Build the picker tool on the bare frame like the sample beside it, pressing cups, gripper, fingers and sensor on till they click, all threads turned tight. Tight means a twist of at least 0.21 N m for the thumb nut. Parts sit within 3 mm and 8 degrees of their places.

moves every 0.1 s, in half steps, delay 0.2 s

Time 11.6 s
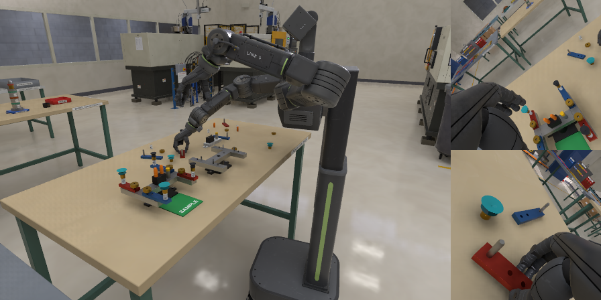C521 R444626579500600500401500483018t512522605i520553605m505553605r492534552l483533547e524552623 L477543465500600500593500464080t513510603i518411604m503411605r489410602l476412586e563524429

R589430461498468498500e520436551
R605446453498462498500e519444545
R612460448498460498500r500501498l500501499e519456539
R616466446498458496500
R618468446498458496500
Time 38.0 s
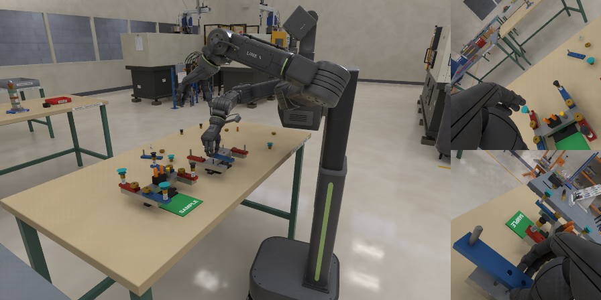C521 R488604511504600497448500415019t512523604i519554605m505555605r491535547l482535542e522559604 L477543465500600500593500464080t513510603i518411604m503411605r489410602l476412586e563524429

R500512504496502494500
R500512502
R502512502498500496500
R502512502
R502512502
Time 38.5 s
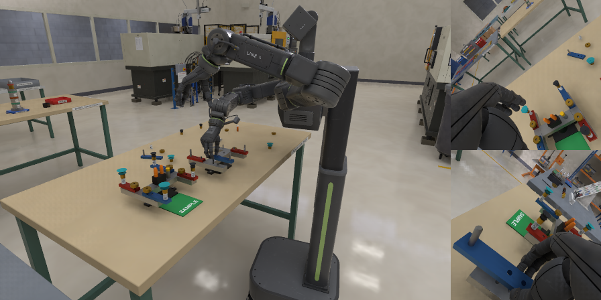C521 R488606512507600495447500415019t512523604i519554605m505555605r491535547l482535542e522561604 L477543465500600500593500464080t513510603i518411604m503411605r489410602l476412586e563524429

R502514500
R502514500
R502514502
R504512502
R504512502
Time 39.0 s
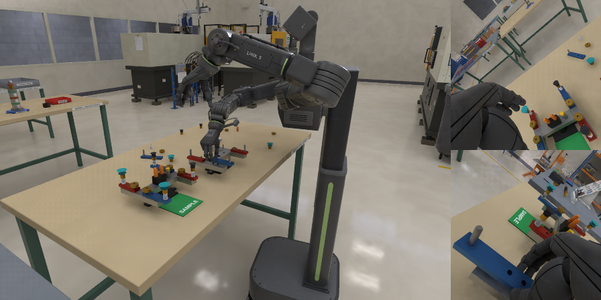C521 R488609511508600495447500415019t512523604i519554605m505555605r491535547l482535542e523563604 L477543465500600500593500464080t513510603i518411604m503411605r489410602l476412586e563524429

R502512502
R502512502
hold
hold
hold
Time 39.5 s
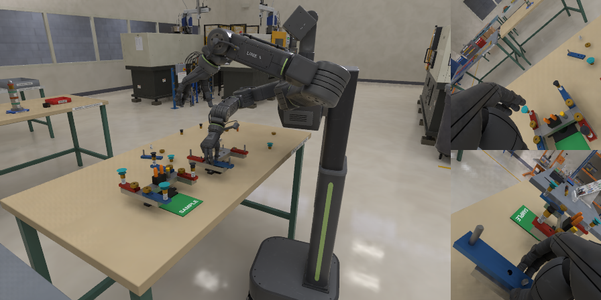C521 R488612512508600495447500415019t512523604i519554605m505555605r491535547l482535542e523564604 L477543465500600500593500464080t513510603i518411604m503411605r489410602l476412586e563524429

Rt502517495i500492498m499492497
Rt501505499i500498499m500498499
R502498502t500499500i500501500m500501500
Rt500499500i499501500
R502496500t499499500i499502500m500502500
R502490500t500498500i500502500m500503500
